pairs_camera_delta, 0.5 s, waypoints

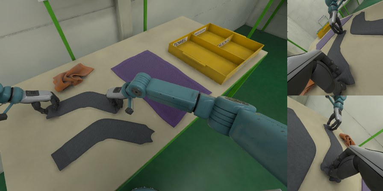R -129 46 647, -10 58 81, -90 -40 17, 0, tips 15 35 126, 21 49 125, 4 48 126. L -409 59 637, 8 58 81, -83 49 -26, 21, tips 15 -11 124, 21 -46 124, 4 -47 125. Base. Head -5 52. Camera 554, 0 -62 -79

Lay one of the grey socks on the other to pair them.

R: position x=+0 y=-44 z=-33 rotation rx=-2.5 ry=+4.2 rz=-3.3 thumb thumb_x=+2 thumb_y=+21 thumb_z=-8 index index_x=-2 index_y=-13 index_z=-6 middle middle_x=+0 middle_y=-7 middle_z=-4 | L: position x=+1 y=-42 z=-35 rotation rx=-2.6 ry=-3.4 rz=+2.7 grip=-21 thumb thumb_x=+2 thumb_y=-27 thumb_z=-3 index index_x=-1 index_y=+9 index_z=-4 middle middle_x=+0 middle_y=+6 middle_z=-3 | base forward=+0 left=+0 turn_left=+0.0 | head pan=+0.1 tilt=+0.0
